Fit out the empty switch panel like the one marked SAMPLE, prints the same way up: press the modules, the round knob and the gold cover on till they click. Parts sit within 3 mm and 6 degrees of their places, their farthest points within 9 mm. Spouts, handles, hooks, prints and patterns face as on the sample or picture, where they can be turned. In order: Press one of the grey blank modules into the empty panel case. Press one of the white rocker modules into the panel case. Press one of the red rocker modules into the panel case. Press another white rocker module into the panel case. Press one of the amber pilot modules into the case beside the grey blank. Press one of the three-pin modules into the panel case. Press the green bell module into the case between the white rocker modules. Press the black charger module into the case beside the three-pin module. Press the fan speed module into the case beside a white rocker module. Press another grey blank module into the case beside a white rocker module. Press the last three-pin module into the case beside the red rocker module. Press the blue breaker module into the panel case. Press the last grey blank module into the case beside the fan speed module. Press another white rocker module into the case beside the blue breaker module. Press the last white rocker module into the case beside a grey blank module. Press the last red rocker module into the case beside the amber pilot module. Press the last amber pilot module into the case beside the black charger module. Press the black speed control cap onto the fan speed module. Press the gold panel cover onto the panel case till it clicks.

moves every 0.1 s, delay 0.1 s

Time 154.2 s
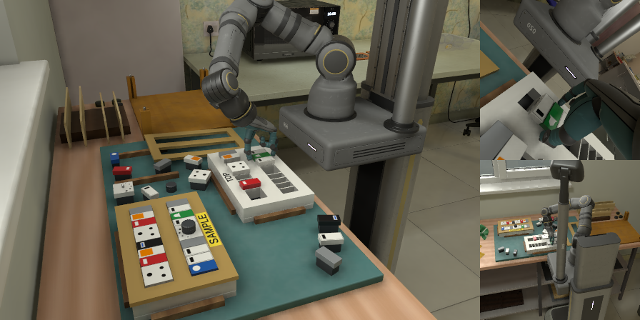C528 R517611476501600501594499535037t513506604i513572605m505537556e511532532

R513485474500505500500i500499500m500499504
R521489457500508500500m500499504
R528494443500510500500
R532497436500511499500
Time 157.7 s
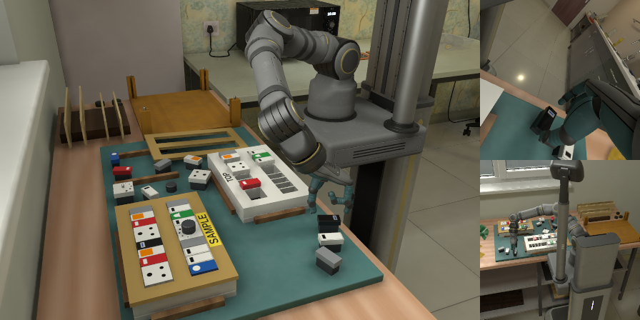C528 R547613416500600500600500500035t513507604i513572605m505536562e519544488

R499511501
hold
hold
hold
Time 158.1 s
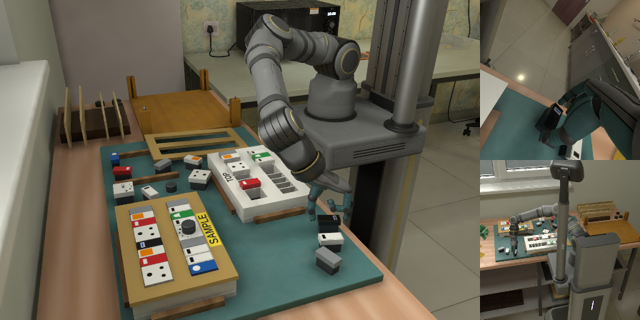C528 R547617416500600500600500500035t513507604i513572605m505536562e519546488

hold
Rt500503500i500497500
Rt500505500i500494500
Rt500505500
Rt500505500i500495500
Rt500504500i500495500
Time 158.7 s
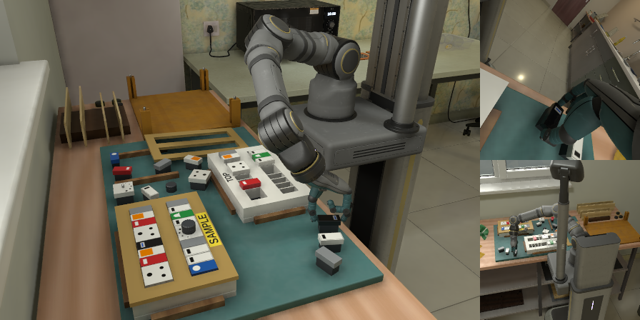C528 R547617416500600500600500500027t513511604i513566605m505536562e519546488

Rt500504500i500495500
Rt500504500
Rt500510499i501491499m500500498
Rt501515498i502486498m500500497
R500497501500501500500
R500494501500502500500t501516497i502484497m500500497
